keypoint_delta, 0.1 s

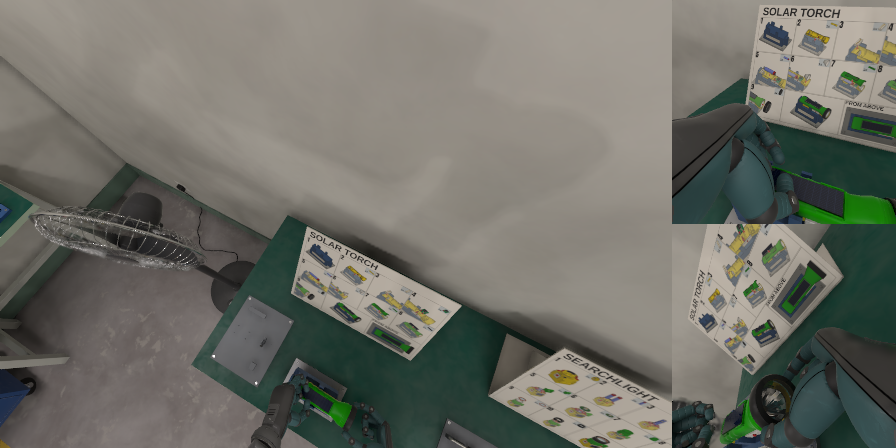R 44 907 -193, -88 1 48, 45 35 82, 37, tips 15 11 125, 15 80 125, 6 45 62, -10 43 56. L -70 868 -131, 54 84 7, 13 0 -99, 5, tips 18 -33 106, 18 -62 108, 6 -43 74, -10 -40 66. Base. Head 6 69. Camera 1789, 0 93 36, 100 0 0

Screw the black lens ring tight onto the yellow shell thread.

R495500503507505512493495488t501515499i501486499m500500500r500500500 L500500500501500495499500504t500500500i500500500m500500500r500500500 B500500500 E500500
